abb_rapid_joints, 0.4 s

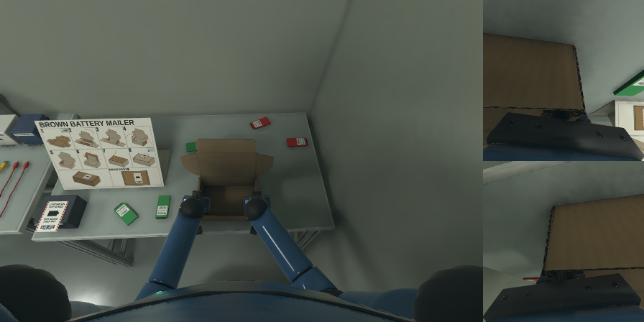R joints -31 -3 87 -23 -60 36, 472 -64 25, 52 -8 -85, -2 99 -10, 17. L joints -13 -10 93 -14 -54 16, 472 171 26, 53 9 -84, 1 99 11, 17. Torso joints 826. Base. Head 0 57. Camera 91 0 899, 54 0 -84, 0 -100 0
T_ROB_R: MoveAbsJ [-31.1,-3.3,86.8,-22.7,-60.1,35.8], vmax, fine, tool0;
T_ROB_R: g_MoveTo 16.7;
T_ROB_L: MoveAbsJ [-12.8,-9.8,93.1,-14.2,-54.1,15.5], vmax, fine, tool0;
T_ROB_L: g_MoveTo 17.1;
Set_torso [825.9];
Set_base [0.0,0.0,0.0];
Set_head [0.1,57.3];

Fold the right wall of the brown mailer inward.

T_ROB_R: MoveAbsJ [-33.1,-1.9,82.7,-27.5,-60.3,39.6], vmax, fine, tool0;
T_ROB_R: g_MoveTo 35.3;
T_ROB_L: MoveAbsJ [-15.3,-8.6,89.3,-20.2,-53.3,20.8], vmax, fine, tool0;
T_ROB_L: g_MoveTo 35.8;
Set_torso [823.6];
Set_base [0.0,-0.2,0.0];
Set_head [0.2,57.3];
